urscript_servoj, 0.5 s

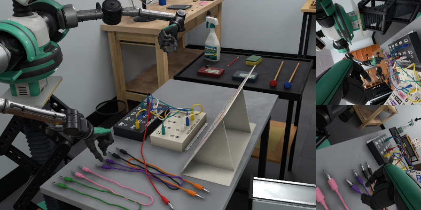R joints 44 99 -79 126 110 -26 -80, 309 -293 866, 23 -6 -97, 21 98 -1, 8, tips 15 30 125, 16 63 125, 7 43 74, -10 40 66, -22 39 59. L joints 95 30 -120 30 0 110 -5, 562 202 1075, 26 -86 -43, 95 30 -1, 8, tips 15 -30 124, 15 -63 125, 6 -43 74, -10 -40 66, -22 -39 59. Torso joints 314. Base. Camera 580 -1249 1550, -6 89 -46, 100 3 -7
servoj([0.7645, 1.7236, -1.3704, 2.2067, 1.9255, -0.4501, -1.3879]) # right
rq_move(235) # right
set_thumb([0.015, 0.030, 0.125]) # right
set_index([0.016, 0.063, 0.125]) # right
set_middle([0.007, 0.043, 0.074]) # right
set_ring([-0.010, 0.040, 0.066]) # right
set_little([-0.022, 0.039, 0.059]) # right
servoj([1.6637, 0.5282, -2.1020, 0.5192, 0.0045, 1.9173, -0.0957]) # left
rq_move(233) # left
set_thumb([0.015, -0.030, 0.124]) # left
set_index([0.015, -0.063, 0.125]) # left
set_middle([0.006, -0.043, 0.074]) # left
set_ring([-0.010, -0.040, 0.066]) # left
set_little([-0.022, -0.039, 0.059]) # left
set_torso([0.314])
set_base([0.000, 0.000, 0.0000])

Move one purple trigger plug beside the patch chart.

servoj([0.7108, 1.6083, -1.4056, 2.1217, 1.8542, -0.3685, -1.3834]) # right
set_thumb([0.014, 0.030, 0.124]) # right
set_index([0.015, 0.063, 0.125]) # right
set_little([-0.021, 0.039, 0.059]) # right
servoj([1.6644, 0.5298, -2.1022, 0.5222, 0.0042, 1.9162, -0.0958]) # left
rq_move(232) # left
set_thumb([0.015, -0.029, 0.125]) # left
set_index([0.015, -0.063, 0.126]) # left
set_ring([-0.010, -0.040, 0.065]) # left
set_little([-0.021, -0.040, 0.059]) # left
set_base([0.000, 0.000, 0.0002])
